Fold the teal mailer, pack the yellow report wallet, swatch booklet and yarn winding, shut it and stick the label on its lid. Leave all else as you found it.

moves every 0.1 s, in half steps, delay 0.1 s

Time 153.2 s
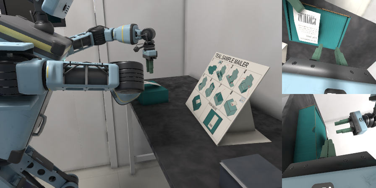C517 R497573541543505590502400505000e489535423 L510564571499600500469500595040e434507587

L498498501
hold
hold
L502504494
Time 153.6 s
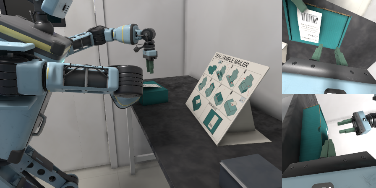C517 R497576541543505590502400505000e489539424 L510563571500600500469500595040e434507587

L510516470
L520530441
L527538426
L526538430
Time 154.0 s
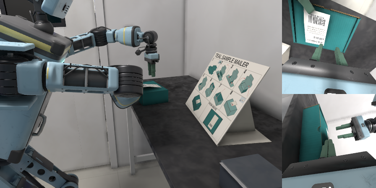C517 R497576541543505590502400505000e489539424 L512568563500600500469499595040e438508584

L521540446498500499500
L514540464
L507542483
R500500500500500500513 L502540494
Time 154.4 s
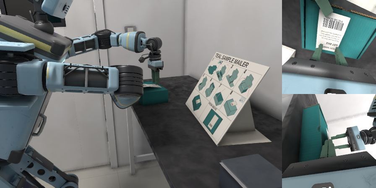C517 R497576541543505590502400505000e489539424 L516577552500600500469500595040e444512579

R500494500 L500524500
R498486499
R500492500
R501496498
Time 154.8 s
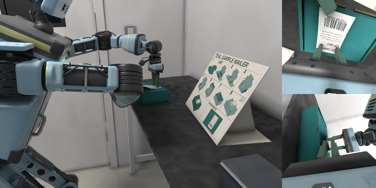C517 R497574541543505590502400505013e489538423 L517579552501600500469500595040e445514578

R495498486
R489496474
R486496467
R484496469 L498508499e500498500
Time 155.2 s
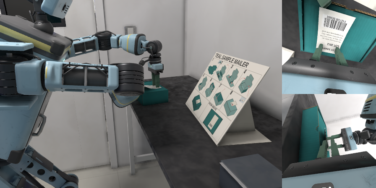C517 R495573537543505590502400505013e490537421 L517579552501600500469500595040e445514578

R473490476 L494492498e498488501
R463484484 L487476496
R456480486 L465476490
R454480485 L447494483
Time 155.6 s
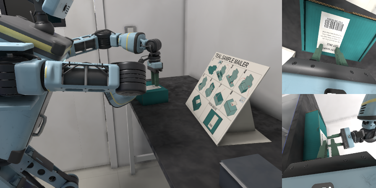C517 R489571532543505590502400505013e491535417 L515576551500600500469500595040e444512579

R456480486 L460520489
R460482489500500500537 L483536495
R477490494 L497530497
R492498498
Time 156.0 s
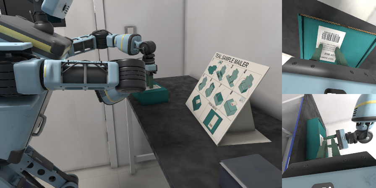C517 R479566529543505590502400505023e491533417 L508580549501600500469500595040e440512583

hold
hold
hold
L498510499
L494492498
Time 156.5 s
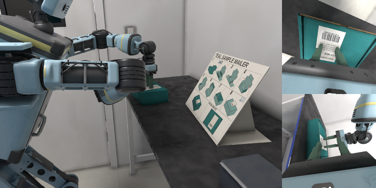C517 R479566529543505590502400505050e491533417 L508580549501600501469499595040e440512583

L485474494
L466474488
L448494484
L460522487e484500514
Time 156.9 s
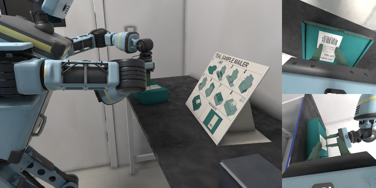C517 R479566529543505590502400505050e491533417 L502576547500600500469500595040e437510585

L483536495
L496528499
hold
hold
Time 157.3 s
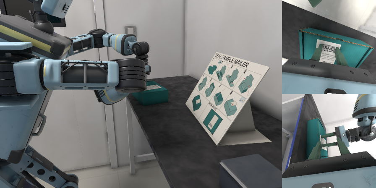C517 R479566529543505590502400505050e491533417 L499580546501600500469500595040e435511588

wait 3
R501500502
hold
R501500502
hold
hold
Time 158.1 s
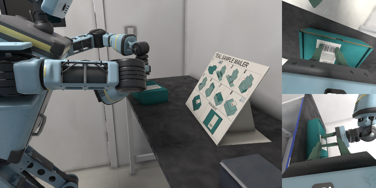C517 R479566529543505590502400505050e491533418 L499580546501600501469500595040e435511587

L501480504
L505448514498502501540
L507434535
L503446555500504500500
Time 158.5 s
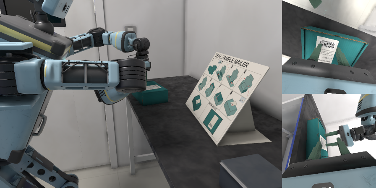C517 R479566529543505590502400505050e491533418 L499573548500600500470500595054e434509588

L502454567500506500500
L503458573500506500500
L502460575500506500500e476484512
L502462575500506500500e481486509
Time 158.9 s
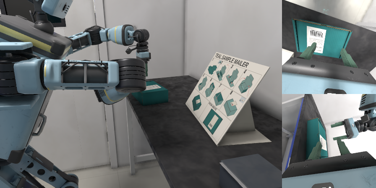C517 R479566529543505590502400505050e491533418 L500563563500600500474500596080e428507591

L503462571500506500500
L501466565502504501500
L501478542502502501500
L501488519
